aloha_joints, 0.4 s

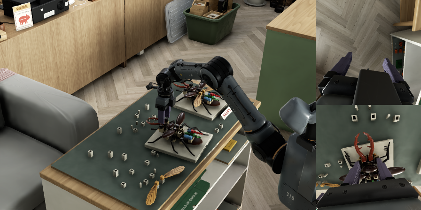R joints 156 32 95 89 36 51 3, 161 -760 964, 1 0 -100, -86 -51 0, 49. L joints 23 -10 -37 90 13 -115 26, 462 -37 707, 0 0 -100, 0 -100 0, 94. Torso joints 246. Base. Camera 1135 634 2110, -47 -70 -54, -84 55 2
[0.393, -0.182, -0.643, 1.577, 0.227, -2.008, 0.452, 1.00, 2.730, 0.550, 1.652, 1.559, 0.627, 0.899, 0.059, 0.52, 0.246, 0.000, 0.000, 0.000]

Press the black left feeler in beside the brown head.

[0.393, -0.182, -0.643, 1.577, 0.227, -2.008, 0.452, 1.00, 2.717, 0.570, 1.665, 1.552, 0.630, 0.899, 0.055, 0.52, 0.246, 0.000, 0.000, 0.000]
